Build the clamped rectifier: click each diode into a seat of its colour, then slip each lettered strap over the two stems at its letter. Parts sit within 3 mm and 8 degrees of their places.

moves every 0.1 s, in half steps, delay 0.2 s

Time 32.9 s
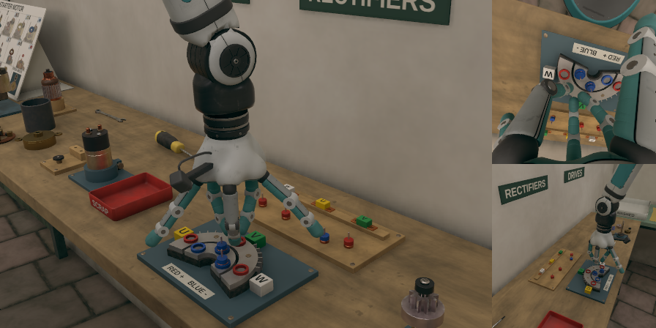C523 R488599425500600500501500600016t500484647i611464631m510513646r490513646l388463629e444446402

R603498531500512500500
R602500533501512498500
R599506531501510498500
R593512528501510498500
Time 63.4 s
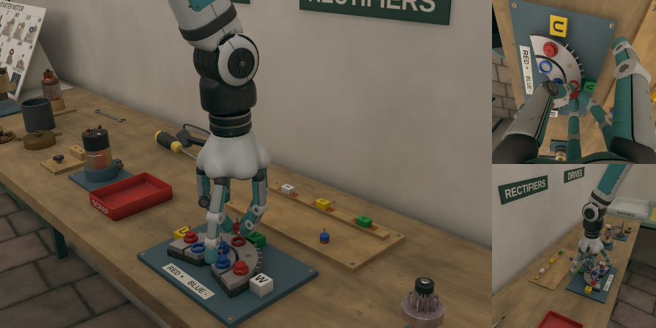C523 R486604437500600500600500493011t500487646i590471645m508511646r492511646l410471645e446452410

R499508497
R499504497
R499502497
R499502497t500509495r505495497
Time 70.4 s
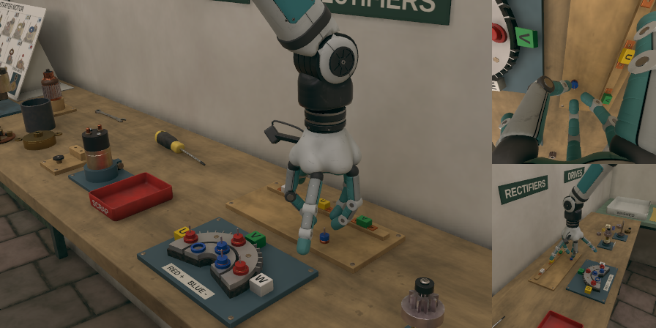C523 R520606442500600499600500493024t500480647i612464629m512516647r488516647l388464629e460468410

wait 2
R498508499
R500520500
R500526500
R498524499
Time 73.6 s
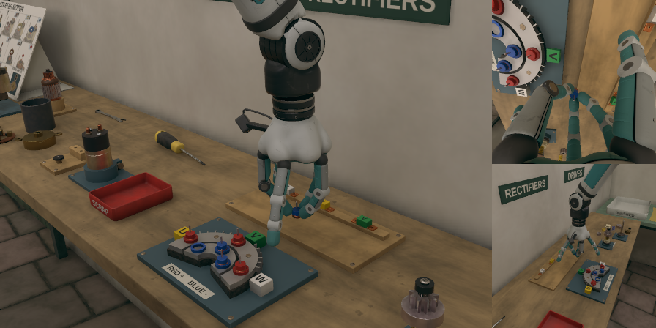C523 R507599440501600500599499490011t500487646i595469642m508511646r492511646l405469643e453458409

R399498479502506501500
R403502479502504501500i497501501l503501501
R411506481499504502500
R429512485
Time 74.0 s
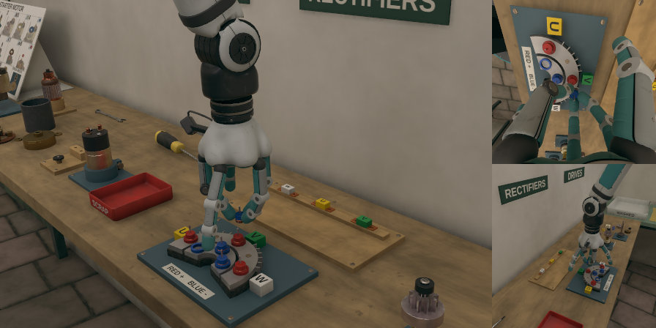C523 R487599437500600500599500486011t500487646i590471645m508511646r492511646l409470644e444449408

R452514490500502500500
R475514492
R491510496
R499504497
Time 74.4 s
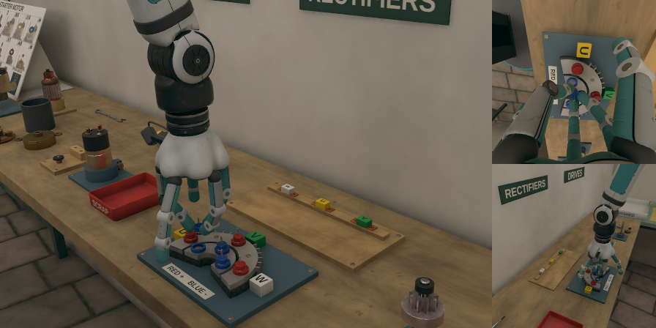C523 R471602434500600500599500483011t500487646i589471645m508511646r492511646l410471645e439446409

hold
hold
hold
hold
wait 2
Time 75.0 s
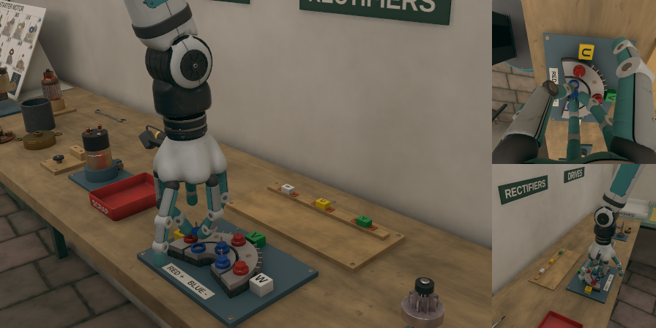C523 R471603434500600500599500484011t500487646i589471645m508511646r492511646l410471645e439446409

R499506497
R497512496
R497516496
R499516497
R501512498
R501506498
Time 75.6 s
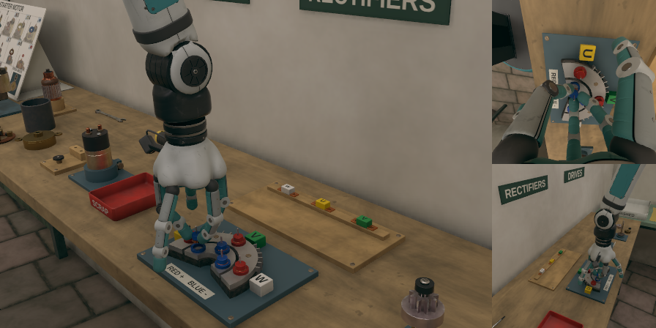C523 R471604433500600500599500484011t500487646i589471645m508511646r492511646l410471645e441448410

R499504497
R499504497
hold
hold
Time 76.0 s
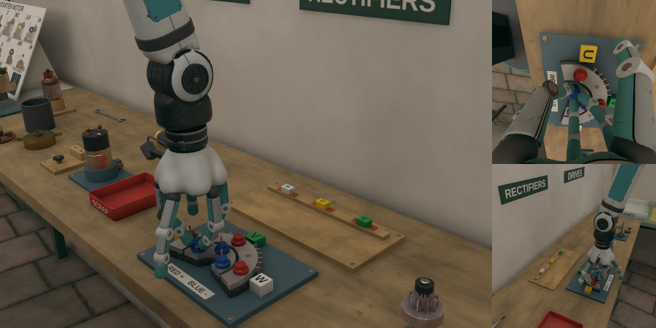C523 R471607433500600500599500484011t500487646i589471645m508511646r492511646l410471645e442449411

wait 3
Rt500504498m498497498r502497498
Rt500501500m500499500r500499500
Rt500499500m500501500r500501500
Rm500501500r500501500
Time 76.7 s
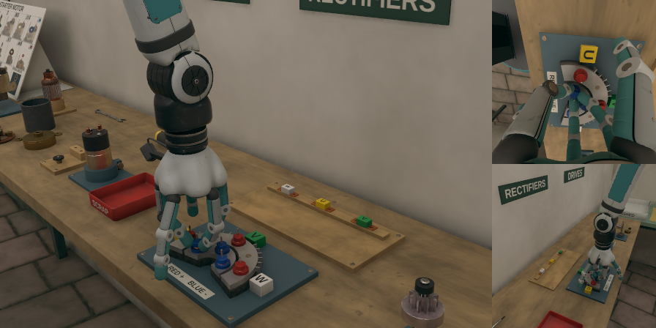C523 R471608433500600500599500484012t500487646i589471645m508511646r492512646l410471645e442450412

Rt500499499m501501499r499501499
Rt500498500i502500499l498500499
Rt500496500m502502500r498502500
Rt500497500
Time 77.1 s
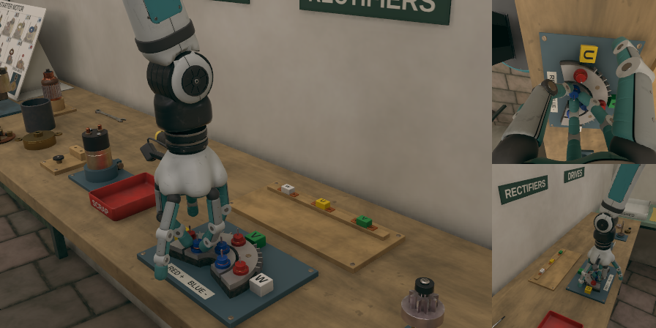C523 R471608433500600500599500484015t500485646i589471645m509512646r491513646l410471645e442450412

Ri510496494l490496494
Ri513495493l485495491
R499494497i517494489l486495491
R499484497i513496491l490497493
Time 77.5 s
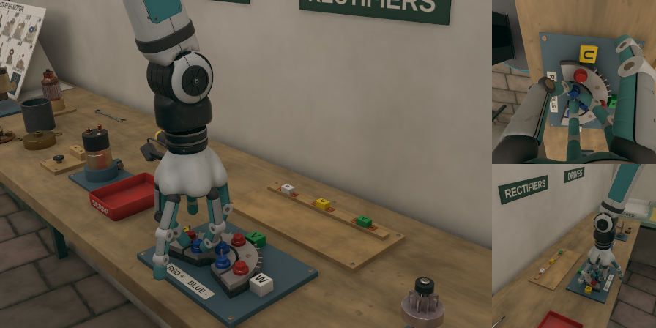C523 R471608433500600500599500484020t500482647i595469642m511514646r489515646l405469642e442450412

R499476497i509497493l492497493
R499472497i505498495l493498495
R499478497
R499490497i502500498
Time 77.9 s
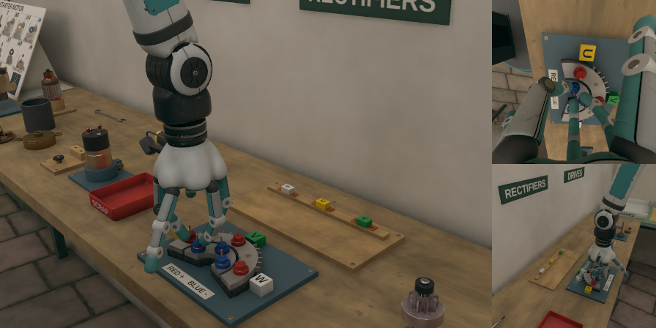C523 R471605433500600500599500484020t500482646i610464632m511514646r489515647l392465633e441448410

Ri502500498
hold
hold
Rt500508500m495494500r505493500
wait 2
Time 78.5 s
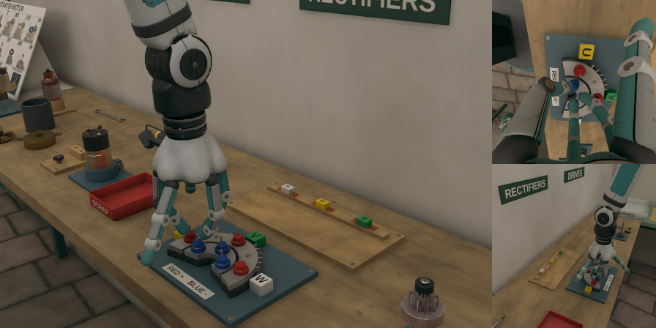C523 R471602433500600500599500484020t500482646i608465633m511514646r489515647l388464630e439446409

hold
hold
hold
hold
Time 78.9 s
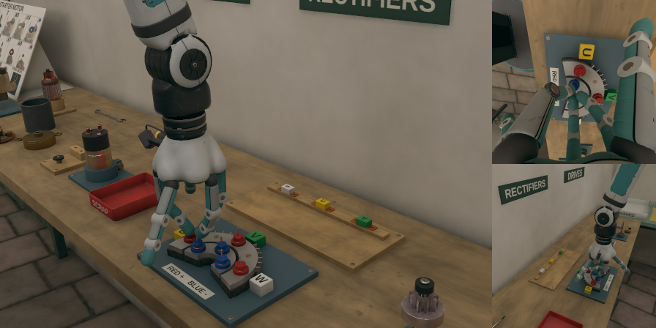C523 R471602433500600500599500484006t500490646i608465634m507509647r493508647l388464630e439446409

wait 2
R499508497
R499518497
R501524498
R501524498
R499522497
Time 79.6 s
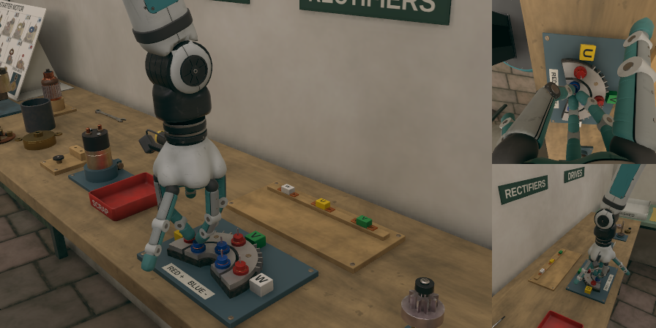C523 R471605433500600499599500484006t500490646i608465634m507509647r493508647l388464630e440447410

R496526498m498500500r502501500
R496526498t500501501m497501501r503503502
R496524498t500502501r504504502
R496508498m496502502r506505503
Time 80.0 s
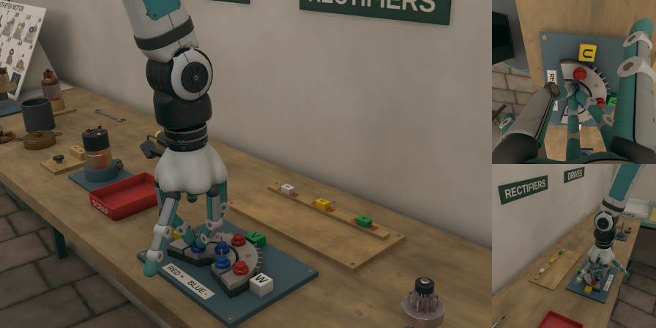C523 R471607433501600500599499484005t500489646i608465634m507507646r493507646l388464630e442449411

R499492497m496503501r507505502
R499476497m495502500r507505502
R499464497t500499499i501500499m499499498r500498498
R499468497
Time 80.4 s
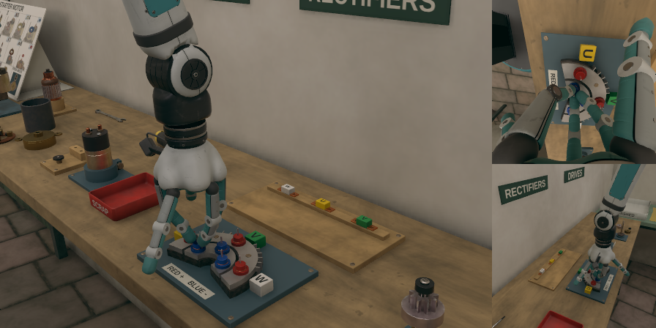C523 R471605433500600499599500484007t500491648i608465634m507511649r494511649l388464630e441448411

R499480497i501500499
hold
hold
hold
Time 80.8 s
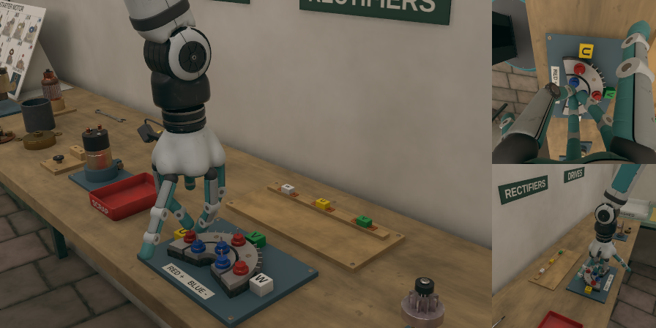C523 R471600433500600500599500484005t500490647i606466635m507509647r493508647l388464630e437445408

hold
R504496504500498500500t500496500i504498497m501502499r499503499
R514496518500494500500t500493500m503505499r497506499
R527498536500486500500t500490500m505508500r495508500
R540500551500478500500t500492500i505498495m505507500r495507500
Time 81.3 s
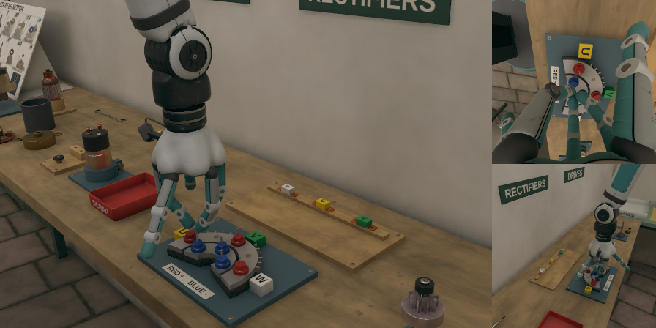C523 R471600434500600500599500484006t500489646i606466636m507509647r493509647l388464630e437444408

R549500562502470501500
R553498569502466501500m502503500
R550498570500464500500
R550498567501462498500
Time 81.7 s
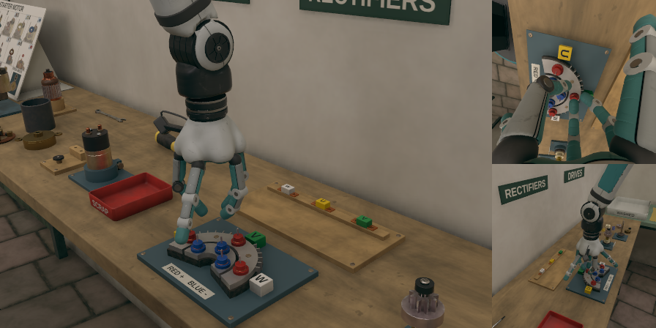C523 R478600443500600499600500496023t500480646i610464631m511515646r489516646l388464630e440449412

R549498564501462498500
R548498561500464500500
R549498564502464501500
R552500566503464499500
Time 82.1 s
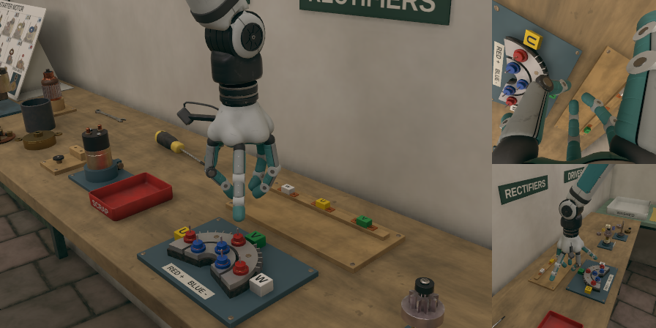C523 R491599460500600499596500527027t500479646i613463629m513517646r487517646l388464630e444456419

R553504569501464498500
R551510568500468500500
R542516554500476500500
R529522537501484498500
